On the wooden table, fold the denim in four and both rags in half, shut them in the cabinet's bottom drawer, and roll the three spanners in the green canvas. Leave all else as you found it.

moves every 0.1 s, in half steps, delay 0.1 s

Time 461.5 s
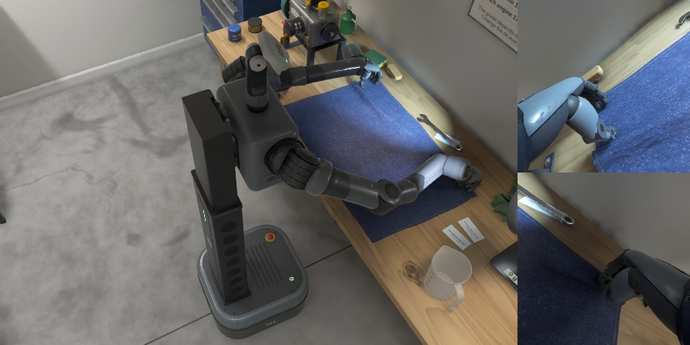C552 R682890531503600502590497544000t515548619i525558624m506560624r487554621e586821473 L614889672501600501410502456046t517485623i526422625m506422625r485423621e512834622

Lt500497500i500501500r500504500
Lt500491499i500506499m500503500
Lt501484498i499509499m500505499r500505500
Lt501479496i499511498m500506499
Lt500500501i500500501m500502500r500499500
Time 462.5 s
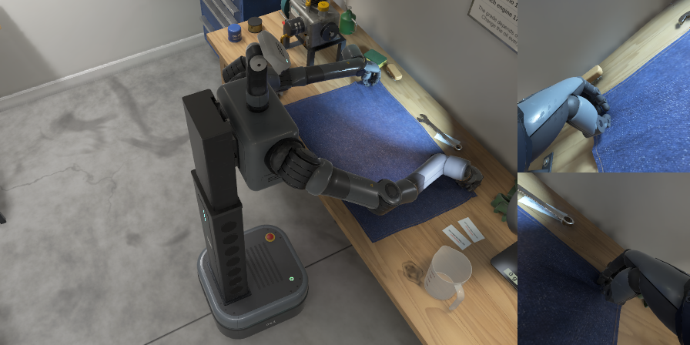C552 R683890531503600501590497544000t515548619i524558624m506560624r487554621e586821473 L615890672503600501410503456003t518457618i525441622m506434622r486434621e512834622

L498512499t501495499i499506499m500504500r500505500
Lt500502501i500503500m500501501r500505500
L499514502t500504502i500502500r500505500
Lt500505502i500501500m500500501
L497516500t499506503i500499501r500501500
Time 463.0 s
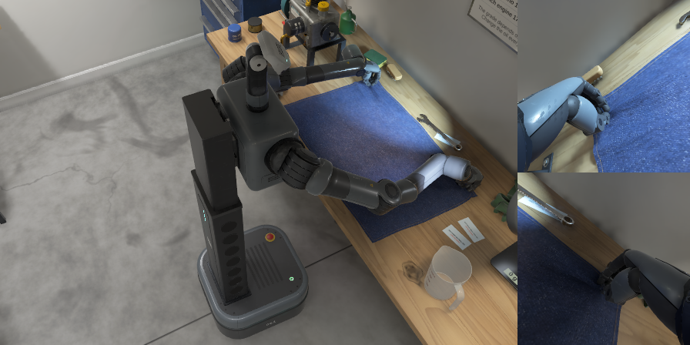C552 R682890531503600502590497544000t515548619i524558624m506560624r487554621e586821473 L615890672503600501410503456000t518457619i525442622m506438623r486441621e512834622

Lt499510504i500496502m500499502r500498500
Lt499507503m500498501r500501500
L497516500t500496499i500501500m500501500
Lt501489496i500506498m500503499
L497516500t501487496i499507498m500504499
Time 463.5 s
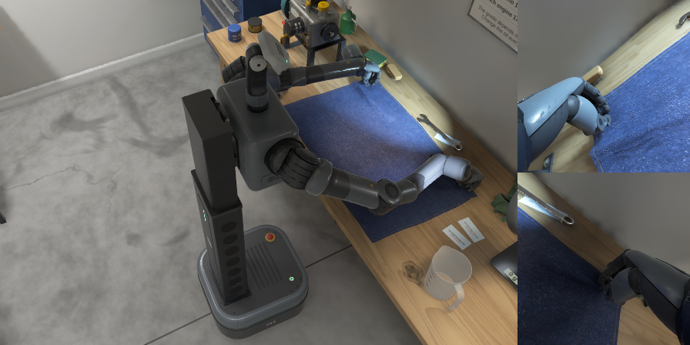C552 R682890531503600502590497544000t515548619i524558624m506560624r487554621e586821473 L615889672503600501410503456004t518460621i525441623m506439624r486442621e512834622

Lt503481491i499511496m500506498r500501500
Lt503481490i499512495m500506498
Lt503479489i499514494m500508497r500502500
hold
L497516500i499515494m500505498r500502500
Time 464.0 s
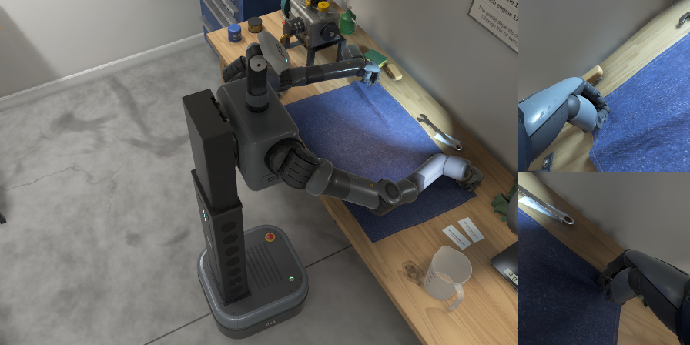C552 R682890531503600502590497544000t515548619i524558624m506560624r487554621e586821473 L615890672503600501410503456000t516450618i524444623m506445622r487443621e512834622

Lt505482490i499516494r500502500
Lm500506498
L497516500t505481490i499516493
R503504502500500500500 L503504502500500500500t501509506i500500502m500500503r500505500
Lm500501502
Lt501506505i500502501m500502502r500505500
Lt500500502i500505500m500505500r500504500
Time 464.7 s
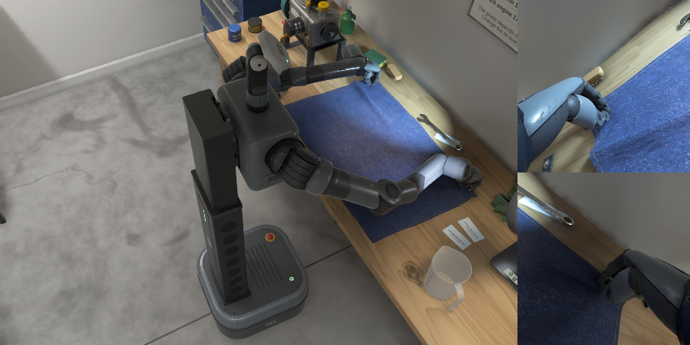C552 R683890531503600502590497544000t515548619i524558624m506560624r487554621e586821473 L615889672504600501410504456000t517456623i524445625m506446625r487450621e512834622

Lt500497500i499506500m500505500
L498508499i499507499m500506500
Lt501491497i499507497m500503498
Lt503476491i499515494m500507496
Lt506463482i498521490m500510494
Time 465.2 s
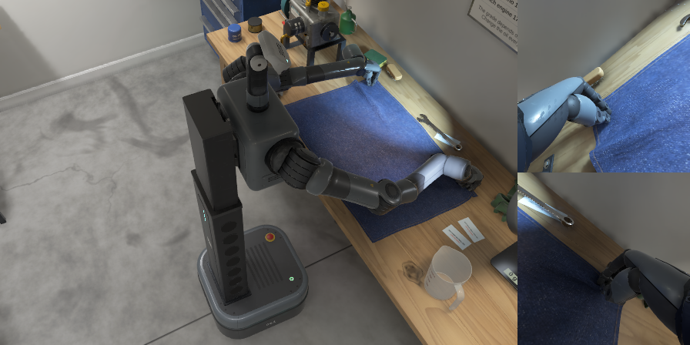C552 R683890531503600502590497544000t515548619i524558624m506560624r487554621e586821473 L615889672503600502410504456000t516455624i524448625m506449625r487452621e512834622

Lt507462480i498523489m500511494
L499510502t507463480
L499512502i498523488
Lt507465480
L500514500
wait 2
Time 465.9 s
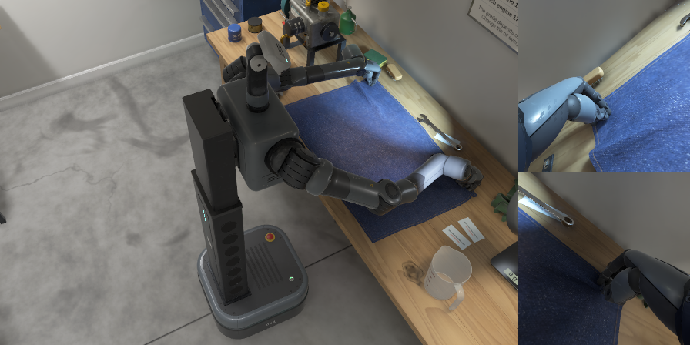C552 R683890531503600502590496544000t515548619i524558624m506559624r487554621e586821473 L615889672504600502410504456000t515451623i524447625m506449625r487452621e512834622

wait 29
L500494500
L498484499t507467481i498522489m500511494
L499482494498500506500t504485494i499508497m500498499r499489503
L500486490495500509500t500524504i502477503m500471503r497468504
L503492492t500549502i504459500m500459501r496451500
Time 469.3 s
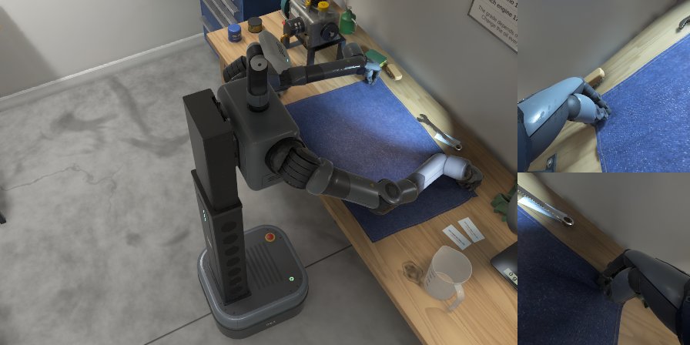C552 R683890531503600502590497544000t515548619i524557624m506559624r487554621e586821473 L615886671501600500410501456000t516451623i524445626m506446625r487447623e513833622

Lt499549502m500458499
Lt501539498i503474498
Li501487497m500489497r499491497
Li501494499m500496499
hold
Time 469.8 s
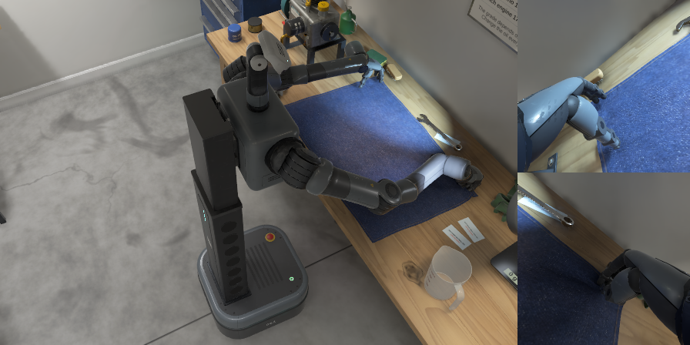C552 R683890531503600502590497544000t515548619i524557624m506559624r487554621e586821473 L615886670499600499410499456084t516503625i528403626m506401625r483402622e513833622

Lr500499500
hold
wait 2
L508508496
L512514494501500498500
L509510495
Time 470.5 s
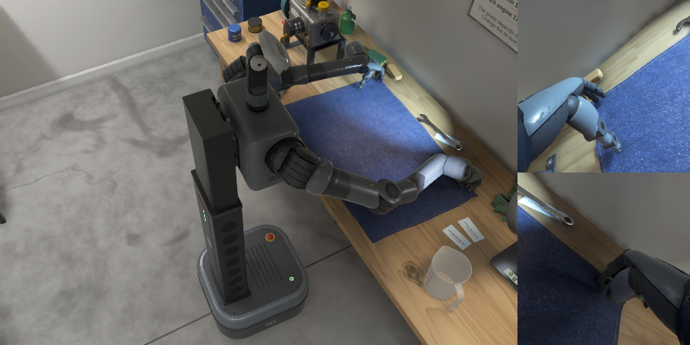C552 R683890531503600502590497544000t515548619i524557624m506559624r487554621e586821473 L616887670500600499410499456089t516506624i528401625m506400625r483400621e514833622

hold
hold
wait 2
L500504500
L500508500
L500510500
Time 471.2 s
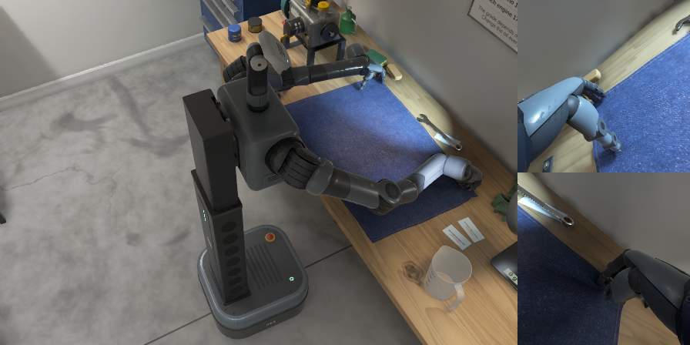C552 R683890531503600502590497544000t515548619i524557624m506559624r487554621e586821473 L617888670500600500410500456089t516506624i528401625m506400625r483400621e514833621

L502510501
L503510500
L501512498
L498514499
Li500500499
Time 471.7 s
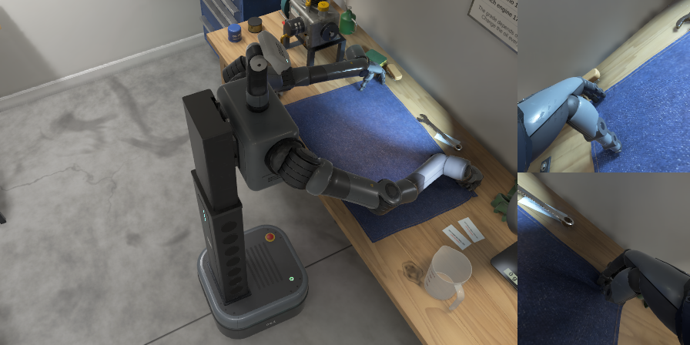C552 R683890531503600502590496544000t515548619i524557624m506559624r487554621e586821473 L617889670501600501410501456090t516506624i528401625m506400624r483400621e515833621

L500514500
hold
L498514499t501500500
hold
L498516499i500500501
Lm500499501
Lt501499500m500498501
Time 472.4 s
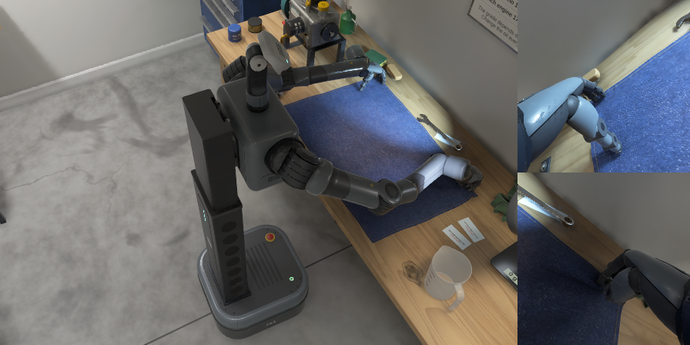C552 R683890531503600502590496544000t515548619i524557624m506559624r487554621e586821473 L617889670501600501410501456090t516507624i528400625m506401624r483400621e515833621

hold
hold
Lt501497501m500501500r500504500
Lt501492501i500503500m500502500r501506500
Lt501488502i500505501m500504500
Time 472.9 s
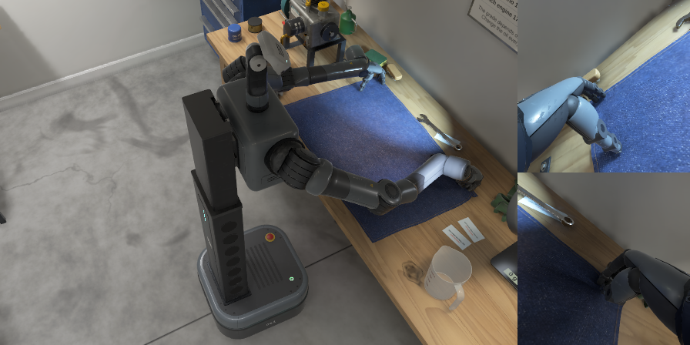C552 R683890531503600502590496544000t515548619i524557624m506559624r487554621e586821473 L617889670501600501410502456090t516507623i528400625m506401624r483402621e515833621

L498514499t501488502i500505501
Lt500486502i500507502m500505501r500502500
Lt500489501i500506501r500502500
Lt501486501i499508501m500505500
Lt501487500i500508500
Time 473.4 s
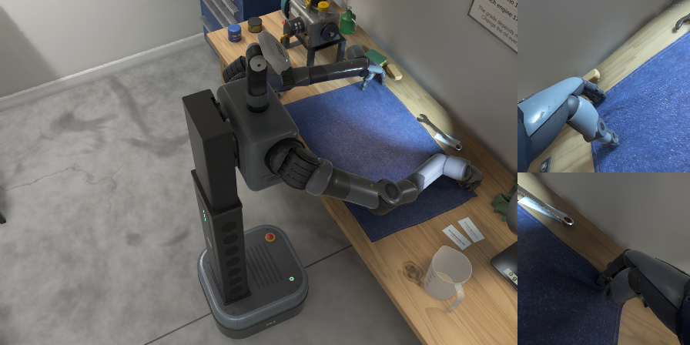C552 R683890531503600502590496544000t515548619i524557624m506559624r487554621e586821473 L617889670501600500410501456075t516496625i528405626m506405625r483407621e515833621

Lt501483500i499510501m500505500r500501500
Lt501486499i500508500m500504500r500503500
Lm500504500r500504500
Lt501497499i500503499r500505500
Lt500500499m500501500r500503500
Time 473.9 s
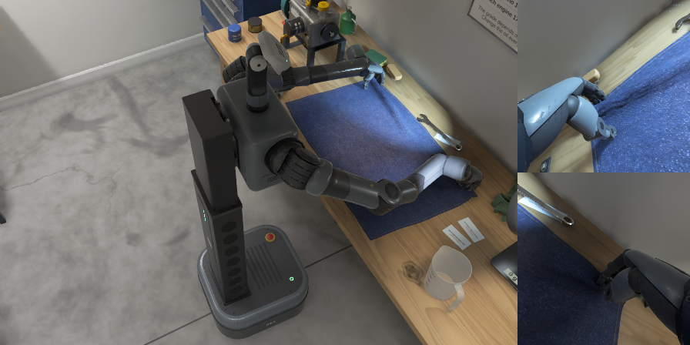C552 R683890531503600502590497544000t515548619i524557624m506559624r487554621e586821473 L617889669501600500410501456055t517484625i527413626m506411625r484410621e515833621

Lt500506500i500499499m500498500r500499500
Lt500513499i500496499m500496500r500496500
Lt500514499i501495499r500495500
L497514500t500515499i501495499m500496500
L497514500t500512500i500496500
Lt500508500i500497500m500496501
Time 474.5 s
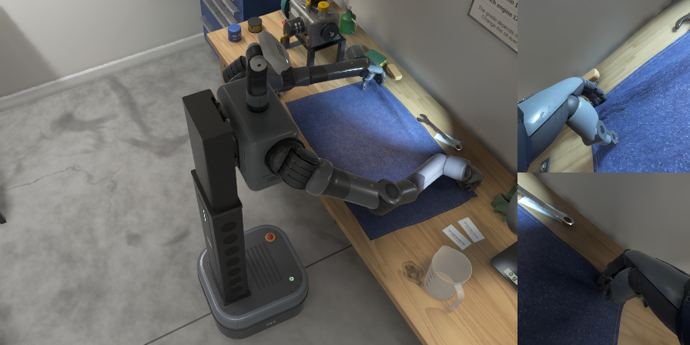C552 R683890531503600502590497544000t515548619i524557624m506559624r487554621e586821473 L617889669501600500410501456071t517496623i528409624m506410624r483408621e515833621

Lm500496501
Lt500501500i500501500m500499501r500503500
Lt501490501i500506501m500503501r501507500
L497516500t501480501i499512501m500506500
Lt501472500i499515501m500508500
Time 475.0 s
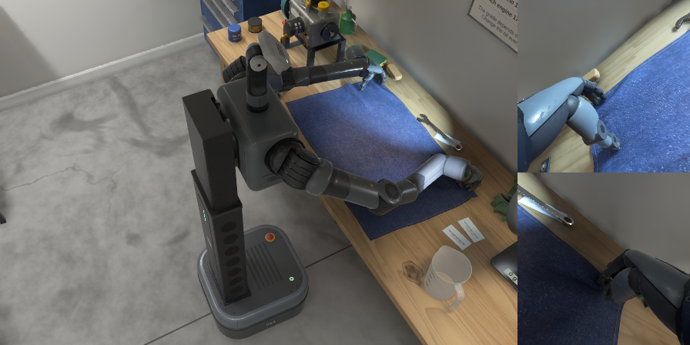C552 R683890531503600502590497544000t515548619i524557624m506559624r487554621e586821473 L617889670501600501410501456078t517502624i528408625m506409624r484410621e515833621

L497516500t501472498i499514499m500509499r500502500
R502504501 Lt501481498i499511499m500507500r500505500
Li499510498m500510499r501510500
Lt500497499i499509499m500510500r501514500
Lt500501500i499507500m500508500r501513500
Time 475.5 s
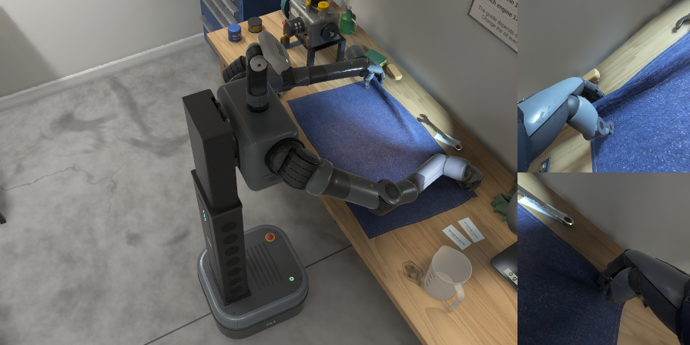C552 R683890531503600502590497544000t515548619i524557624m506559624r487554621e586821473 L617889670501600500410501456036t517474623i526423624m506420624r484418621e515833621

Lt500502500m500505500r501510500
Lt500503500m500503500
Lm500503500r500504500
Lt500503501m500502501
hold
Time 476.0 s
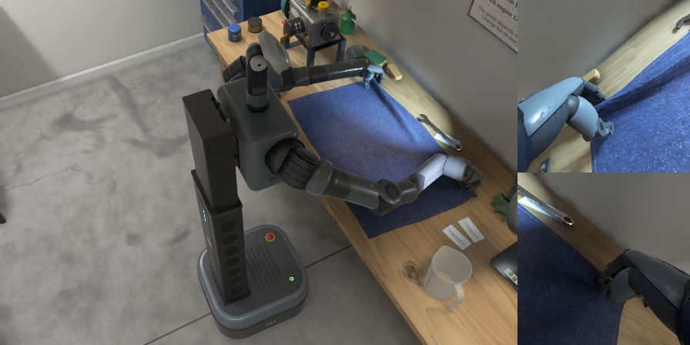C552 R683890531503600502590497544000t515548619i524557624m506559624r487554621e586821473 L617889670502600500410502456030t517476623i526429624m506430624r486434621e515833621

Lr500501500
hold
L496514499m500499500r500498500
Lt500501500i500499500r500496500
Lt500497500i500501500m500501500r500501500
Lt500493499i500504500m500502500r500502500
L497512500t500490498i500506499m500504499
Lt501486497i499509499m500505499
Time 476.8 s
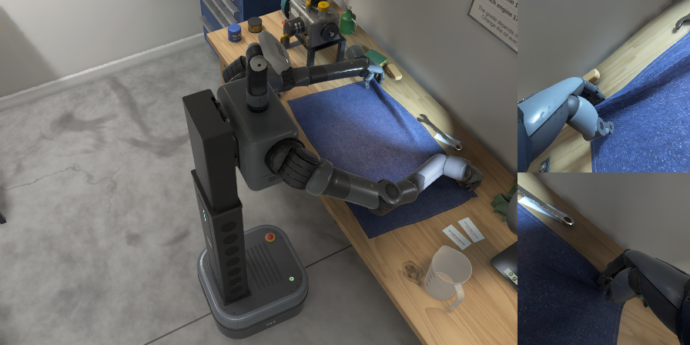C552 R683890531503600502590497544000t515548619i524557624m506559624r487554621e586821473 L617889670501600500410501456026t517473623i526429624m506431624r486434621e515833621

Lt502483495i499511497m500506498r500502500
Lt502481493i499513497m500507498
Lt502484494i499512497m500507499r500503500
Lt502484493i499512497m500507499r500503500
L497510500m500506499r500504500
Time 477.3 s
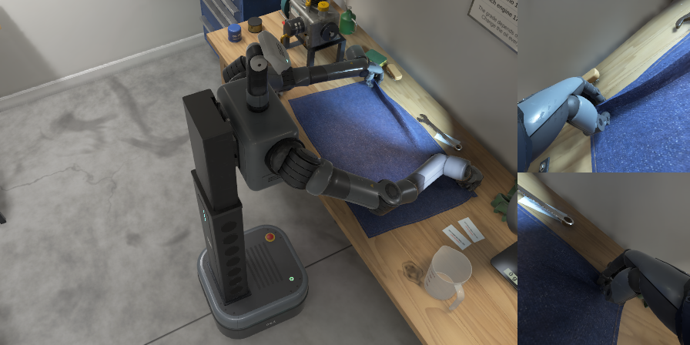C552 R683890531503600502590497544000t515548619i524557624m506559624r487554621e586821473 L617890670501600500410501456000t519456618i525440622m506439622r486436621e515833621

Lt502484493i499513496m500507498r500504500
Lm500507498r500504500
Lt502481491i499515495m500508498r500503500
Lt502481490i499516494r500503500
Lt502479489i499517493m500508497r500503500
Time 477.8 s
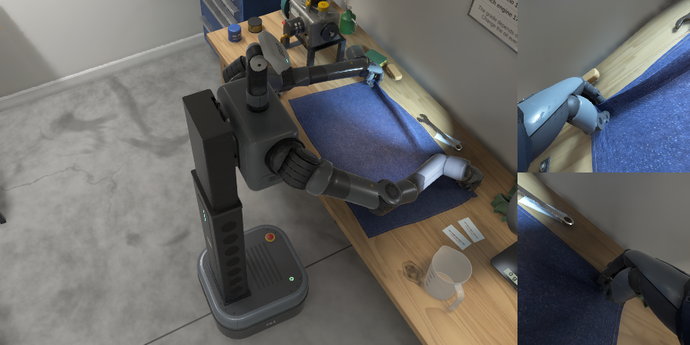C552 R683890531503600502590497544000t515548619i524557624m506559624r487554621e586821473 L617889670501600500410501456000t519454619i525441623m506443623r486442621e515833621

Lt503478489i499518493
Lr500502500
Lm500508497
Lt503478488i498519492m500509496r500501500
Lt503477488r500501500
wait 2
R494486498 L493500499i498520492m500509496r500501500
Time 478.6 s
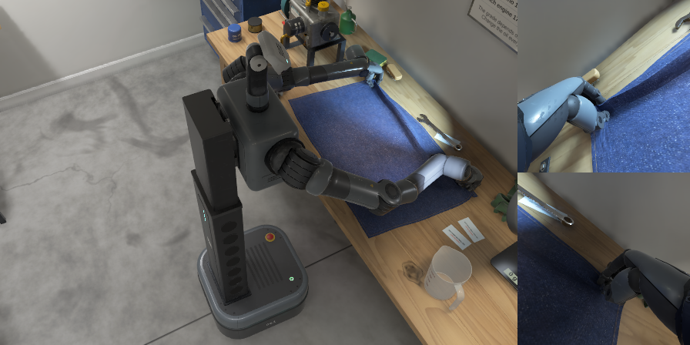C552 R683890531503600502590497544000t515548619i524557624m506559624r487554621e586821473 L617889669501600500410501456000t518454619i525440624m506444624r487446621e515833621

R488468496 L488486499
R483456492501500498500 L485474496501500498500t503477487
R477454490501502498500 L482466494m500510496
R474456487 L479466491
R473458489501500498500 L481468492501502498500r500501500
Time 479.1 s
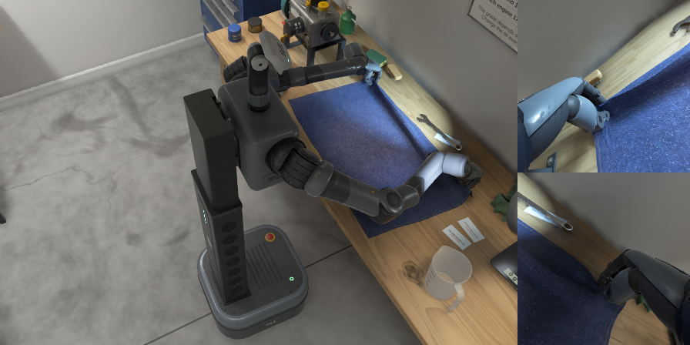C552 R679882529504600502590496544000t515548619i524557624m506559624r487554621e586820463 L614885669501600501410501456000t518453620i525440624m506444624r487447621e509836622

R470462489500500497500 L481472492i498521491
R469464488501502498500 L478472493501500498500
R465464486501502498500 L473472492501500496500m500510495
R462464483 L472472491501502496500t503476486
R460468484501500498500 L471476488
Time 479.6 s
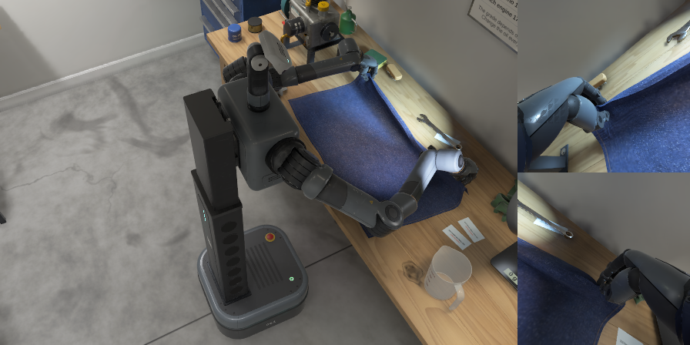C552 R671871526506600503590494543000t515548619i524557624m506559624r487554621e583818451 L608877666504600502410504457000t518454620i525441624m506445624r487448621e501839624

R457470484502502497500 L471476488501502498500
R457472484501502496500e480486454 L469480488502502497500
R455474483 L466480489501502496500
R454478481501502498500 L464482487501502496500
R452482480502502497500 L464484487
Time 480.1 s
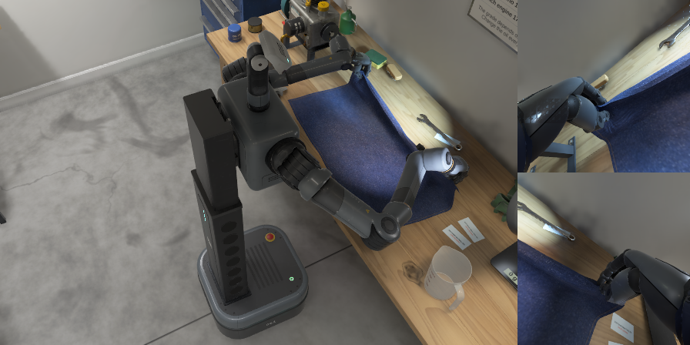C552 R659863522509600503590490542000t515548619i524557624m506559624r487554621e577815438 L600870663507600503409508458000t518454620i525441624m506445624r487448621e491842625

R450484479502502497500 L467488487502502497500
R454486481501502498500 L469490488
R470492489 L479494491500500497500
R490498497500500500500
hold
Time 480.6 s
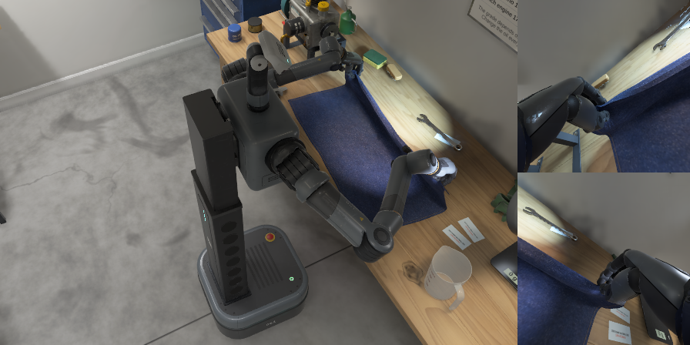C552 R647859518511599505591487540000t515548619i524557624m506559624r487554621e571813429 L592867660510599505409511460000t518454620i525441624m506445624r487448621e482844624

hold
L500500500
hold
hold
hold
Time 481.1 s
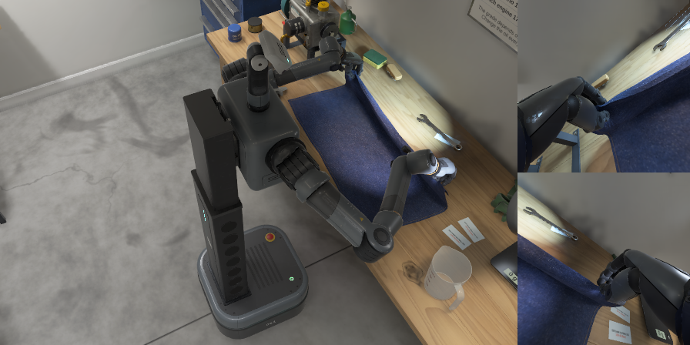C552 R647859518511599505591488540000t515548619i524557624m506559624r487554621e571813429 L592867660510599504409511459000t518454620i525441624m506445624r487448621e482844624

hold
hold
hold
hold
hold
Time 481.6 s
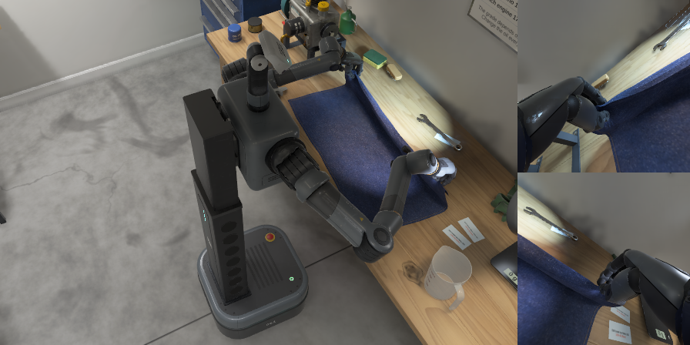C552 R647859518511599505591488540000t515548619i524557624m506559624r487554621e571813429 L592867660510599504409511459000t518454620i525441624m506445624r487448621e482844624

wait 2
R480496490500500497500 L485492493501502498500
R458492480501502496500 L470484489501504496500
R444492477502502494500 L461486485502504494500
R446496478502502494500e470478464 L461492485504502495500
R450502479501502496500e470480467 L464500487502502497500
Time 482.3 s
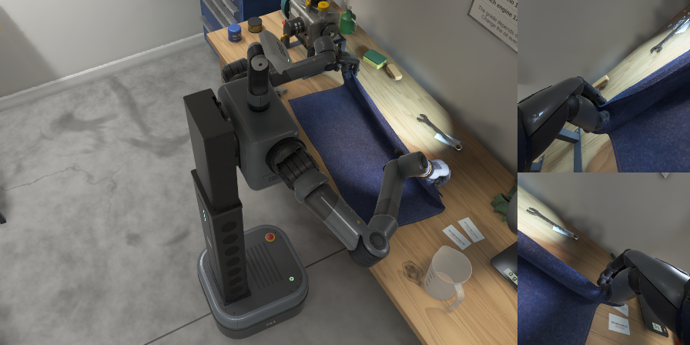C552 R640858514514599506591485539000t515548619i524557624m506559624r487554621e566811423 L587865658513599505409514461000t518454620i525441624m506445624r487448621e475845623

R452508480500502497500e469486471 L466504489501502496500
R451510482501502498500 L464506487501502496500
R451510482502502497500 L464508487502502497500
R452514480501502496500 L465510486502502497500
R454518481501502496500 L467512487
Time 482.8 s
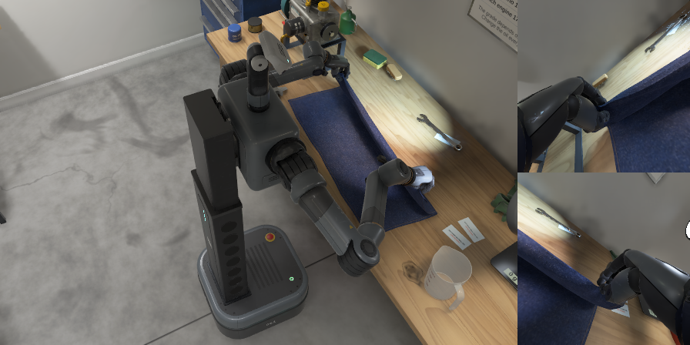C552 R625860509518598507591480537000t515548619i524557624m506559624r487554621e555807414 L576866654517598507409519464000t518454620i525441624m506445624r487448621e462848618

R457522484 L469514488500500497500
R458524482501502498500 L470518489501502496500
R460526484501502496500 L470520489
R461528485 L473520489502502497500
R464530484501500498500 L475522490
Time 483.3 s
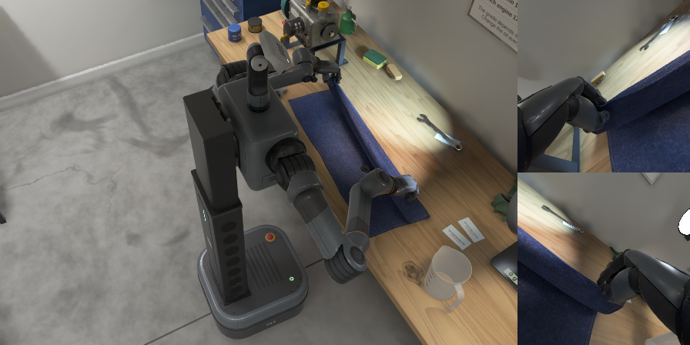C552 R614865505521597508591477536000t515548619i524557624m506559624r487554621e548807410 L569870651520598508409521465000t518454620i525441624m506445624r487448621e454848614

R468534485501502498500e470508489 L476524492500500497500
R470536487e474512495 L478524493500500497500
R470536489501502498500e475514496 L481526492501502498500
R475538490e474520497 L481528492501502498500
R479540491500500497500e476522499 L482528494
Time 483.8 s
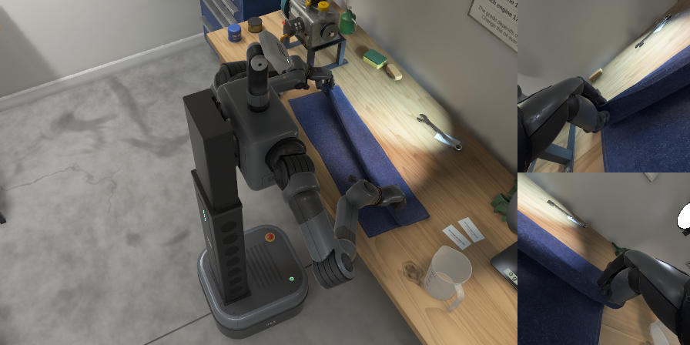C552 R604875501523597509591475534000t515548619i524557624m506559624r487554621e539811408 L562877649523597509409524466000t518454620i525441624m506445624r487448621e445849607

R481540492e476524502 L487528495501500498500
R483536492e478522503 L488528496
R491522495e486512502 L494516498
R496508499e497502500 L497506500
hold
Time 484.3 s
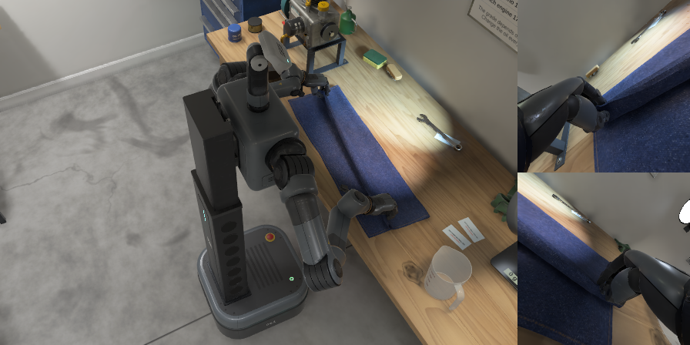C552 R600883500524597509590474535000t515548619i524557624m506559624r487554621e534815408 L559883648524597509409525466000t518454620i525441624m506445624r487448621e443849604

hold
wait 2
L500498500
R500498500
hold
hold
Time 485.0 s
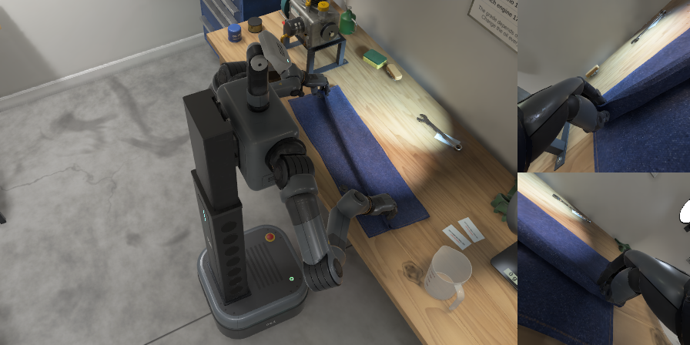C552 R600883500524597509590474535000t515548619i524557624m506559624r487554621e535815408 L559883648524597509409525466000t518454620i525441624m506445624r487448621e443849604

hold
R500500500e513490500
Re536470500
R502498501e550456501
Re551456507
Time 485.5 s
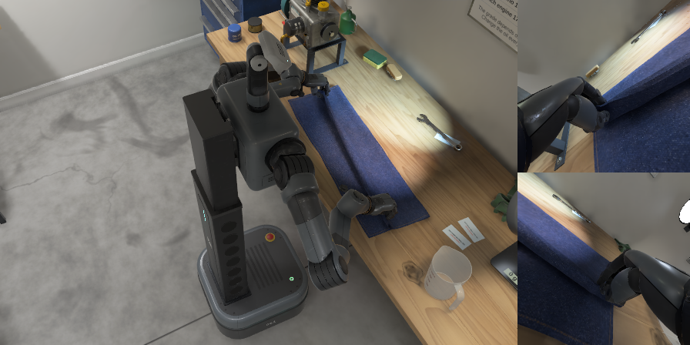C552 R600883500524597509590474535000t515548619i524557624m506559624r487554621e538812408 L559883648524597509409525466000t518454620i525441624m506445624r487448621e443849604

Re549454508
R500500500501500498500e545458510
Re541462512
R500500500e534468511
Re530474513
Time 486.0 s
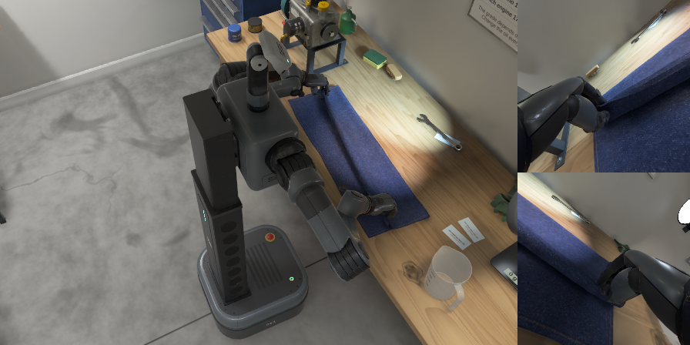C552 R600883500525596509590474534000t515548619i524557624m506559624r487554621e551801410 L559883648524597509409525466000t518454620i525441624m506445624r487448621e443849604

Re532472515
Re527472511
R502498501e527474514
Re526478515
Re521478512
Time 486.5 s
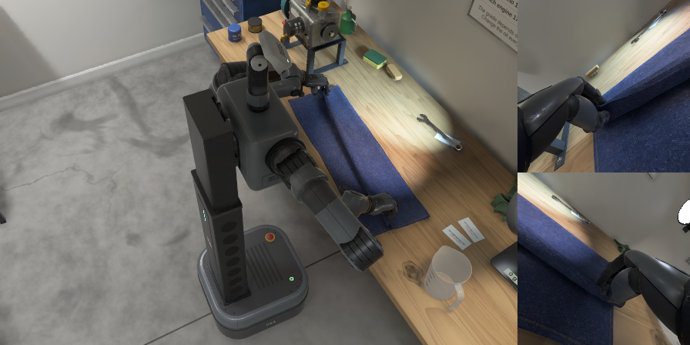C552 R600883500525596509590474534000t515548619i524557624m506559624r487554621e559794413 L559883648524597509409525466000t518454620i525441624m506445624r487448621e443849604

Re520482513
Re522482514
Rt506522488i499482492e519484512 L497500500t503477487m500509495
R497498500t504509496i499493497m500499499r499507501 L496498499t501490495i499510496m500500498r499492501
R494498498t502483503i501511501m500512501r499514500 L494494498t499515503i501492500m500486500r498483501
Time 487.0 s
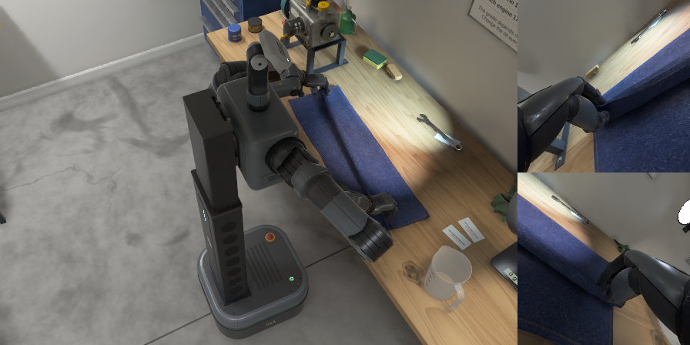C552 R600883500524597509591474534000t515548619i524557624m506559624r487554621e564788417 L559883648523597509409525466000t518454620i525441624m506445624r487448621e443848603

R492496497t502467504i502521501m500518501r498525500 L492494497t498532504i502481501m500482501r498478501
R494494498500498500500t502463504i502524501m500520501r498520499 L494494495t499536503i502478500m500476501r499484499
R496496499t501476502i501515500m500512500 L494496495t499524501i501485500m500485500r499490499
R496496499t500491500 L494496498t500509500r499492499
R497496498 L491496498m500499500
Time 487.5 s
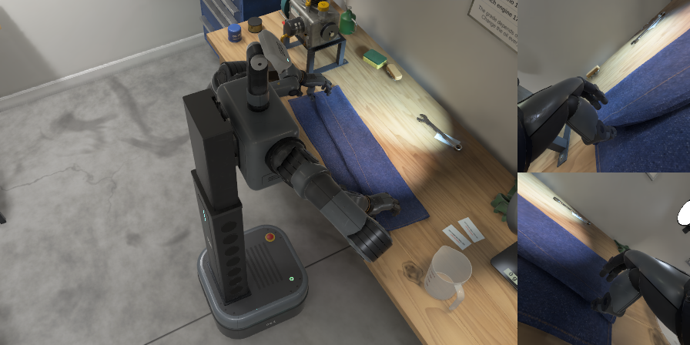C552 R599882499524597509590474534050t517513624i527580625m506580625r485579621e563787416 L557882647524597509409525466050t517487623i527420624m506420624r485425621e441848603

R495496496 L490494497
R494496498 L491494495t500499500i500501500
R492494497 L489496494
R489494494 L485496493
R486496492499500502500 L481496492
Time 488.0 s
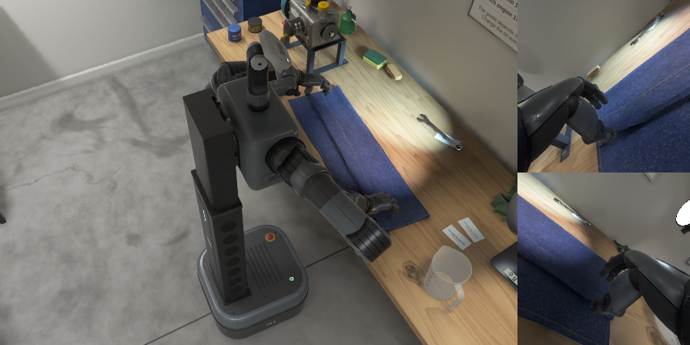C552 R597881498524597509590474534050t517513623i527580625m506580624r484580621e562786416 L554881646524597509409525466050t517487623i527420624m506420624r484420621e438847602

R485498490498500503500 L473496492498500503500
R483498489497500508500 L470498489497500508500
R481498488497502510500 L469498488495500509500
R483498486497502510500 L469498488495500509500
R483498486497500510500 L469498488495500509500
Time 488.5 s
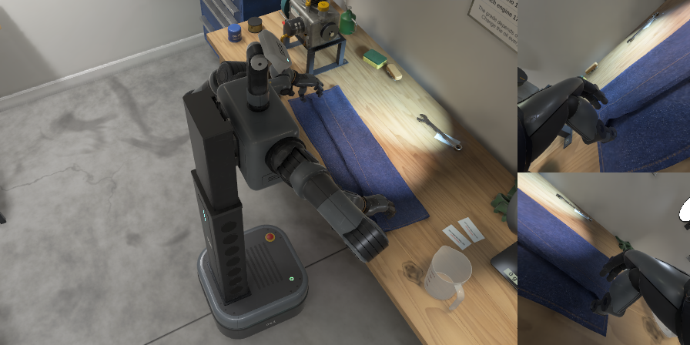C552 R592880495519598507592480534050t517513623i527580625m506580624r484580621e560783414 L547880643519598507408520466050t517487623i527420624m506420624r484420621e433844600

R484496485497500510500 L470496489497500510500
R486494482496500512500 L470494489496500512500
R488492480494500511500e490462500 L476490489494500511500
R492492484497500508500e498464509 L481492492495500509500
R494490488498500506500e495468506 L487494495498500506500
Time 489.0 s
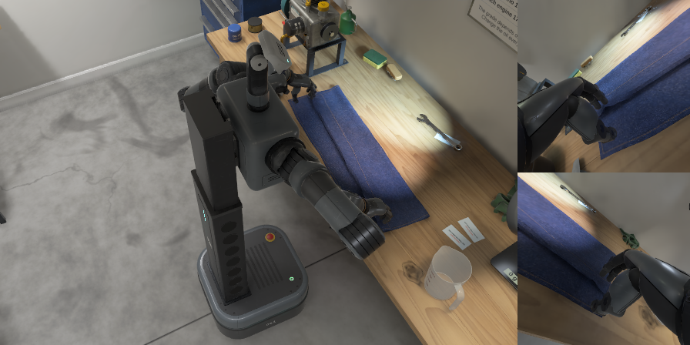C552 R588879491509600503593490535050t517513623i527580625m506580624r484580621e556776413 L539878640509600503407510465050t517487623i527420624m506420624r484420621e428840601

R494494488498500506500e490476500 L488494496498502506500
R494498488498498506500e487486497 L488494496498500506500
R497498490e488492496 L483492492497500508500
L477490490497500510500
R498500499 L482492494
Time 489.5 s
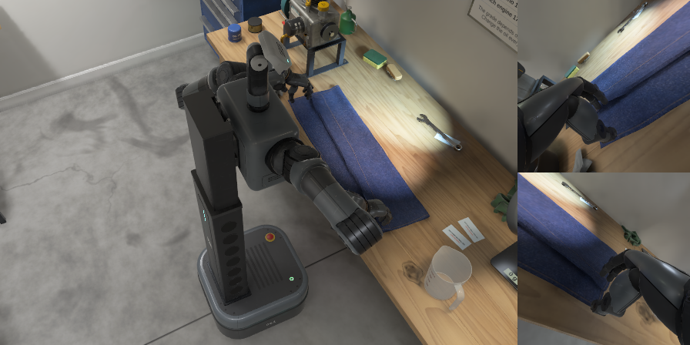C552 R587877488505600502593495535050t517513623i527580625m506580624r484580621e554771413 L533876638502600500406502465050t517487623i527420624m506420624r484420621e425836603

L494498498498500503500
hold
hold
hold
B494500500
